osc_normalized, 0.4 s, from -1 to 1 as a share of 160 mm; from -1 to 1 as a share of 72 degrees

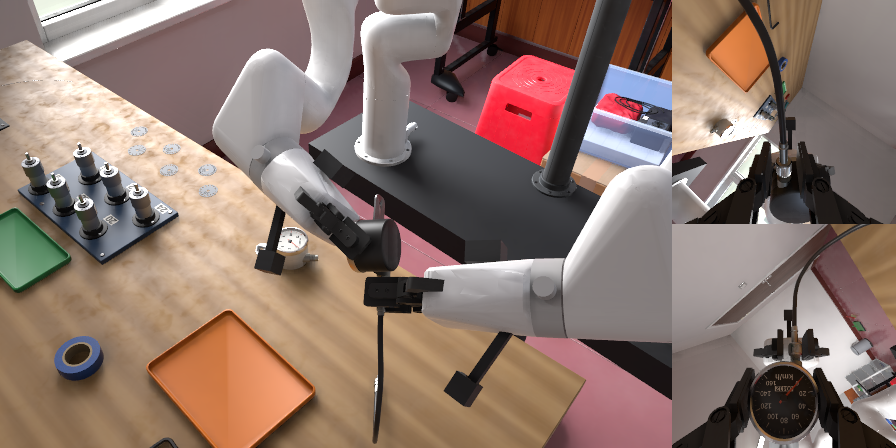R 536 47 254, 12 99 -6, -61 3 -80, 58. L 549 106 229, 42 -84 -35, 60 -3 80, 27. Camera 881 355 730, -51 -52 -69, -71 70 0

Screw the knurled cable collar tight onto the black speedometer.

[0.005, 0.047, 0.060, -0.267, -0.213, 0.195, -0.10, 0.033, -0.017, 0.035, 0.270, 0.218, -0.189, 0.39]
